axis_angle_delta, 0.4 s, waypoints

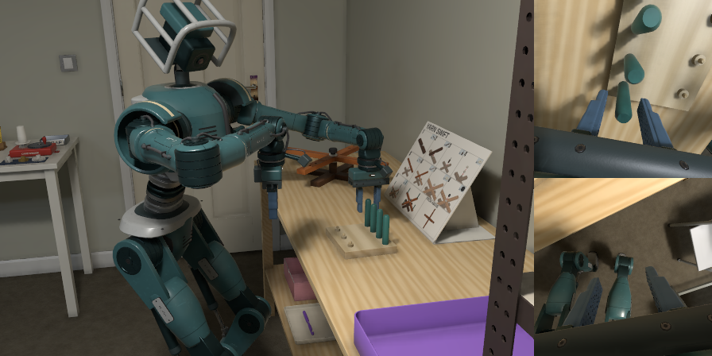R 332 -121 172, 0 1 -100, 33 -95 -1, 58. L 514 191 82, 0 0 -100, -85 -53 0, 40. Base. Camera 781 -1296 659, -35 89 -31, 93 36 -3

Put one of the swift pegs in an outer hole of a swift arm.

right position: 0.0 0.0 0.0
left position: 0.0 0.0 0.0; gripper: 0.0
